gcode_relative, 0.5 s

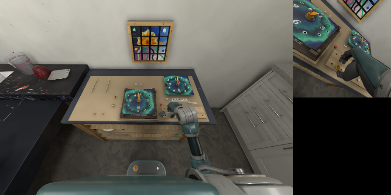R 422 -161 863, 0 0 -100, 100 1 0, 30, tips 15 24 124, 24 69 125, 6 69 125, -10 40 66, -21 39 59. Base. Head 0 54. Camera 125 -3 1454, 59 0 -81, 0 -100 0

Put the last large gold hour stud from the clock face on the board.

G91 G1 X0.1 Y0.3 Z-1.5 A0.1 B0.0 C-0.5 S31.0
M100 (thumb) 0.5 1.0 -0.1
